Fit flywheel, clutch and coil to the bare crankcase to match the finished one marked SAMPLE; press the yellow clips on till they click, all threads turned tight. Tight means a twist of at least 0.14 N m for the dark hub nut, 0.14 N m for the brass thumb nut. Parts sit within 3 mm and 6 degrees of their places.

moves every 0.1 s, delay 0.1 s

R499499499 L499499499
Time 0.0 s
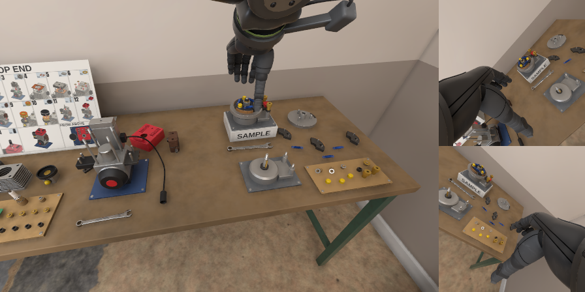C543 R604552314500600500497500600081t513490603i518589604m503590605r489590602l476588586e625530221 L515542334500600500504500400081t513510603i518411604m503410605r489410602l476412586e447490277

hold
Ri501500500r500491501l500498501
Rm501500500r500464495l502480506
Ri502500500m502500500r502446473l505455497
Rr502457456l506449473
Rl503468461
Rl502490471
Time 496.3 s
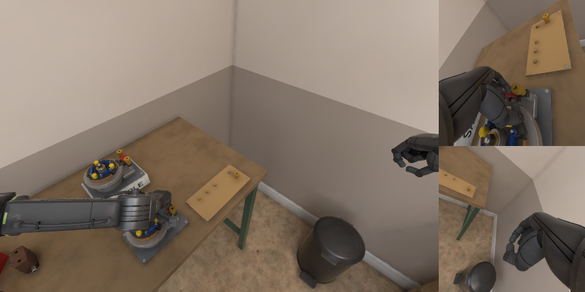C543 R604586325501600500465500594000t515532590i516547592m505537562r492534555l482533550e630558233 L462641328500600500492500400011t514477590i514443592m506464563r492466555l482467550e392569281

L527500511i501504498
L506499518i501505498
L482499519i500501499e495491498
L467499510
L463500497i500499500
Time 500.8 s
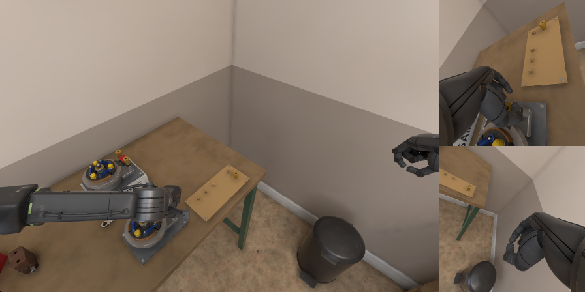C543 R604586325500600500465500594000t515532590i516547592m505537562r492534555l482533550e629559233 L465641334500600499491499400013t521480592i515444592m506464563r492466555l482467550e395570285

L467501491t495498499
L476501494t491495497
L490501496t496497498
Lt496499500
Lt494500500
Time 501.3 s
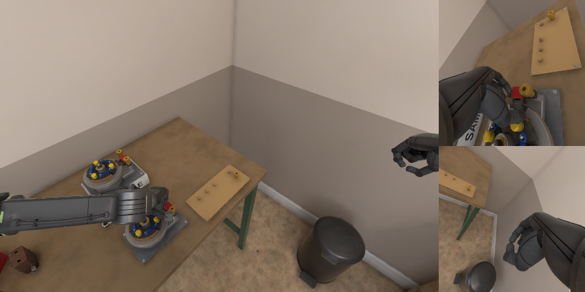C543 R604586325500600500465500594000t515532590i516547592m505537562r492534555l482533550e630558233 L457641332500600499491499400011t518477590i515444592m506464563r492466555l482467550e390569280

Lt494500500
L498500497e501496502
L505501491t494501500
L514501484
L527501485t495503501
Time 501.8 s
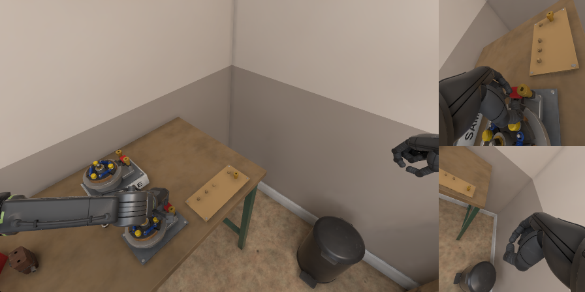C543 R604586325500600500465500594000t515532590i516547592m505537562r492534555l482533550e629559233 L458641330500600500492500400009t514476590i515444592m506464563r492466555l482467550e390569280

L535500493t499502501
L531499507t502501501i500501500
L518500516t503500500i501506498
L494499519
L474499515i500501500e488490492
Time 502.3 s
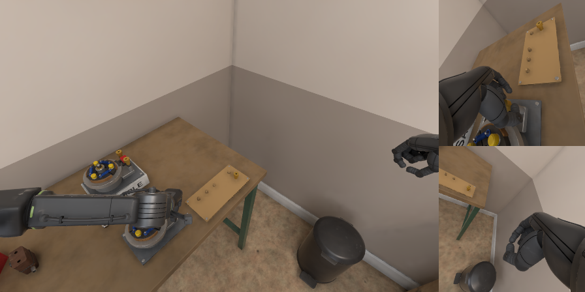C543 R604586325500600500465500594000t515532590i516547592m505537562r492534555l482533550e629559233 L468641332500600499491499400011t513478591i514444591m506464563r492466555l482467550e397572287

L465499503i500499501
L466500492i500499500
L480501484t493495498
L501501480t494496498
L524500484t499499499
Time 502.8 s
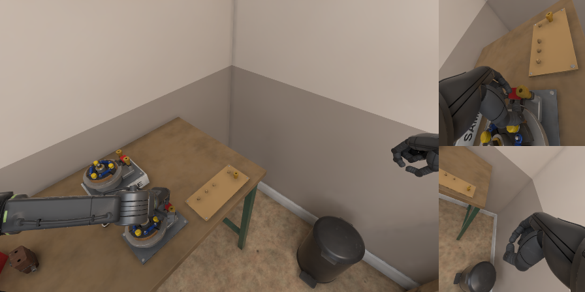C543 R604585325501600500465500594000t515532590i516547592m505537562r492534555l482533550e630558233 L459641330500600500491500400011t515477590i514443591m506464563r492466555l482467550e391570281

L536499493t499500500
L531499507i500501500e524505522
L518500516
L493499520
L474499516
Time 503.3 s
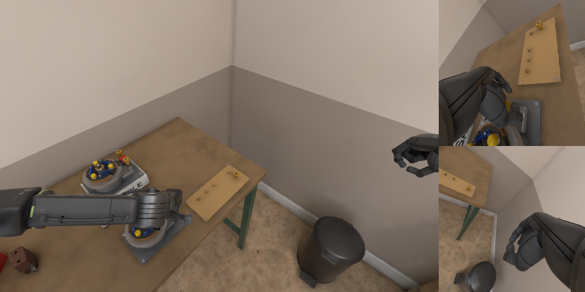C543 R604586325500600500465500594000t515532590i516547592m505537562r492534555l482533550e629559233 L468642331500600499491499400011t514477590i514443592m506464563r492466555l482467550e397572287

L465499503
L465500491
L478501482t491499499
L496501480t489496498e496501495
L522501484t496498499e513506512
